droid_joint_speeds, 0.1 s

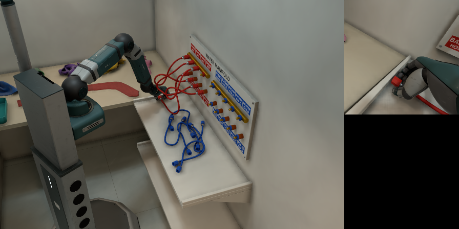R joints -8 68 93 -28 31, 689 115 798, 19 34 -92, 95 -29 9, 29, tips 15 25 124, 21 69 125, 4 69 125. Torso joints 718. Base. Camera -600 -1247 2046, 58 56 -59, 70 -72 0

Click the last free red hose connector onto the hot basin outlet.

[0.00, 0.00, 0.00, 0.00, 0.00, 0.97, -0.002, 0.025, 0.003, -0.001, -0.017, 0.005, 0.000, -0.016, 0.002, 0.000, 0.000, 0.000, 0.00]
